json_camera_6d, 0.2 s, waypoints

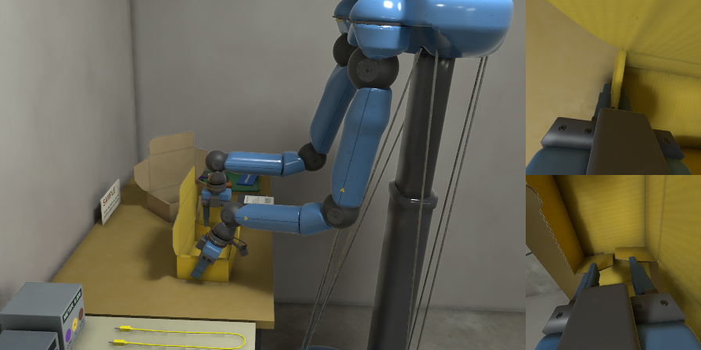R -161 165 1615, -4 94 34, -100 -6 5, 56. L -198 294 1416, -51 80 31, 9 -31 95, 13. Base. Camera 798, 4 -94 -34
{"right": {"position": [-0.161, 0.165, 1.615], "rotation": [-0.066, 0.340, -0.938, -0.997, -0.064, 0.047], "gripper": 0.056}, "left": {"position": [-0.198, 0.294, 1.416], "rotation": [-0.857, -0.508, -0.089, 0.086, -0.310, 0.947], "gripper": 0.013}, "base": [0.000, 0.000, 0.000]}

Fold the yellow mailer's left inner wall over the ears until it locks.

{"right": {"position": [-0.162, 0.174, 1.618], "rotation": [-0.065, 0.338, -0.939, -0.997, -0.063, 0.047], "gripper": 0.056}, "left": {"position": [-0.201, 0.301, 1.419], "rotation": [-0.803, -0.587, -0.101, 0.079, -0.274, 0.958], "gripper": 0.000}, "base": [0.000, 0.000, 0.000]}
